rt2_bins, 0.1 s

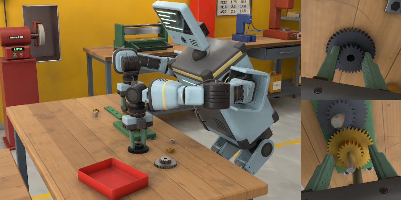R 479 -29 96, 0 0 -100, 100 0 0, 58. L 555 208 26, 0 0 -100, -100 1 0, 38. Base. Camera 1207 1626 643, -43 -86 -27, -89 45 0

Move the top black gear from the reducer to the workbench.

0 128 128 125 128 128 128 121 128 128 128 128 128 128 255 128 128 128
